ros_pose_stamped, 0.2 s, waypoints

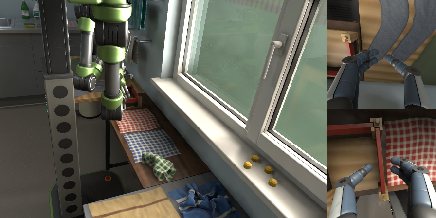R 277 185 90, 32 -11 -94, -1 -99 11, 40, tips 0 -29 145, 12 28 146, -12 28 146. L 217 472 143, 0 0 -100, 0 100 0, 16, tips 0 17 146, 12 -15 146, -12 -15 146. Base. Camera -176 -1207 822, 41 78 -48, 91 -41 10
right_pose: {position: {x: 0.2770, y: 0.1851, z: 0.0898}, orientation: {x: 0.985, y: 0.003, z: 0.164, w: 0.056}}
right_gripper: {position: 0.0403}
right_thumb: {thumb_x: 0.0000, thumb_y: -0.0293, thumb_z: 0.1449}
right_index: {index_x: 0.0115, index_y: 0.0283, index_z: 0.1462}
right_middle: {middle_x: -0.0115, middle_y: 0.0279, middle_z: 0.1465}
left_pose: {position: {x: 0.2170, y: 0.4724, z: 0.1433}, orientation: {x: -0.001, y: -1.000, z: 0.000, w: 0.000}}
left_gripper: {position: 0.0159}
left_thumb: {thumb_x: 0.0000, thumb_y: 0.0175, thumb_z: 0.1457}
left_index: {index_x: 0.0115, index_y: -0.0155, index_z: 0.1465}
left_middle: {middle_x: -0.0115, middle_y: -0.0155, middle_z: 0.1465}
base: {forward: 0.0000, left: 0.0000, turn_left: 0.000}

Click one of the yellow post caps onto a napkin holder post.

right_pose: {position: {x: 0.2960, y: 0.1736, z: 0.1505}, orientation: {x: 0.979, y: 0.001, z: 0.188, w: 0.077}}
right_gripper: {position: 0.0437}
right_thumb: {thumb_x: 0.0000, thumb_y: -0.0308, thumb_z: 0.1448}
right_index: {index_x: 0.0115, index_y: 0.0304, index_z: 0.1461}
right_middle: {middle_x: -0.0115, middle_y: 0.0299, middle_z: 0.1464}
left_pose: {position: {x: 0.2162, y: 0.4781, z: 0.1435}, orientation: {x: -0.001, y: -1.000, z: 0.000, w: 0.000}}
left_gripper: {position: 0.0157}
left_thumb: {thumb_x: 0.0000, thumb_y: 0.0170, thumb_z: 0.1450}
left_index: {index_x: 0.0115, index_y: -0.0156, index_z: 0.1465}
left_middle: {middle_x: -0.0115, middle_y: -0.0156, middle_z: 0.1465}
base: {forward: 0.0001, left: -0.0002, turn_left: 0.000}
